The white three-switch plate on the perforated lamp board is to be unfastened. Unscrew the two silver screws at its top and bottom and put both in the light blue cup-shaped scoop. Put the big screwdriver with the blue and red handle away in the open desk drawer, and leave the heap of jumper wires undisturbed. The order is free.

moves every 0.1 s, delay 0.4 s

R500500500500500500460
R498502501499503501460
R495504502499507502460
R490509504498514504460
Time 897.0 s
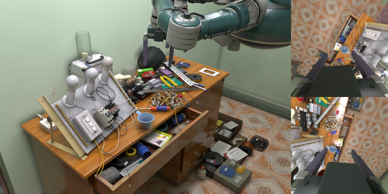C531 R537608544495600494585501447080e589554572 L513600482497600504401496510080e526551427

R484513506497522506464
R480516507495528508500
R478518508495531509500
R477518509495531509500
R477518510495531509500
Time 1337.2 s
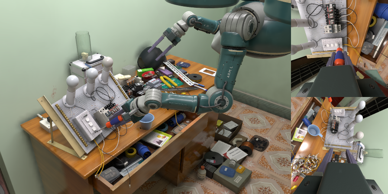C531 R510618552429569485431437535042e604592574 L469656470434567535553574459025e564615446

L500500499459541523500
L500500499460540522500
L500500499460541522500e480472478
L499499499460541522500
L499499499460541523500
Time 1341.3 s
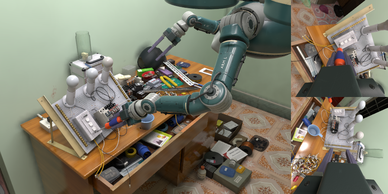C531 R510618552429569486431437535042e604592574 L468658470435565540461427556025e555600425

L500501502541458477500
L499501501541459478500
L499501501541459478500
L499500501541459477500
L499500502540459477500e495506537
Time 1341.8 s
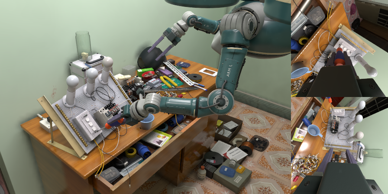C531 R510618552429569486431437535042e604592574 L468658470434564538426448458025e563612439

L498500501541459477500
L499500501541459477500
L498500501540459477500
L498500501540459477500
L498500501541459477500e485493530
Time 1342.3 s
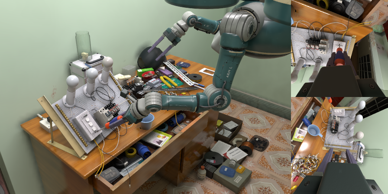C531 R510618552429569486431437535042e604592574 L469658471433565536474526407025e564617456

L498500500541459478500e488494519
L498500501540459477500e494497506
L498500500540460477500e497500497
L498501500541459477500e497500496
L498501500541459477500e498500496
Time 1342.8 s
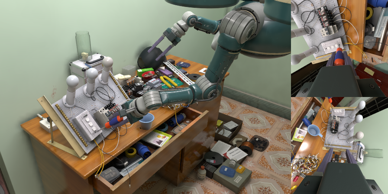C531 R510618552429569486431437535042e604592574 L468657471435567536553574459025e558616472

L499501500541459477500e498500496
L499501500540460477500e497499498
L499501500541460477500e496499500
L499501499541459477500
L499502499541459477500
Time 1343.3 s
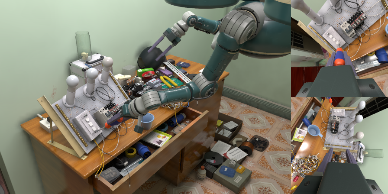C531 R510618552429569485431437535042e604592574 L468657471436567537573539556025e556615473

L499501500538462478500
L499501500524476486500
L499501500509491494500
hold
L499501501500500500500
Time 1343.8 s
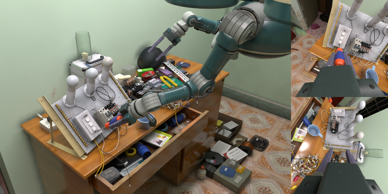C531 R510618552429569486431437535042e604592574 L468657470436566539513459590025e554614476

L499501501
hold
L500499500
L502497498
L503496497491510505500
